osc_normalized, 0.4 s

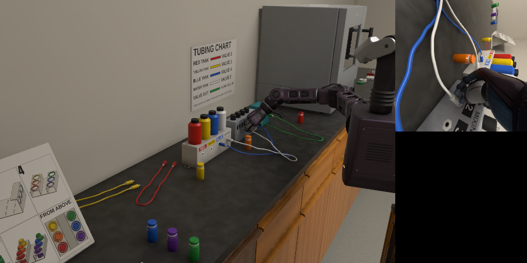R 520 -469 55, 58 -29 -76, 25 95 -17, 0, tips 14 59 91, 20 40 101, 4 32 96, -8 33 50, -18 33 45. Base. Camera 209 1151 653, 30 -89 -35, -95 -33 1

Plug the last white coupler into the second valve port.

[0.000, 0.000, 0.000, 0.000, 0.000, 0.000, 1.00, -0.013, -0.089, 0.055, 0.007, 0.035, 0.020, 0.006, 0.038, 0.030, 0.001, 0.009, -0.004, -0.003, 0.005, 0.002, 0.000, 0.000, 0.000]
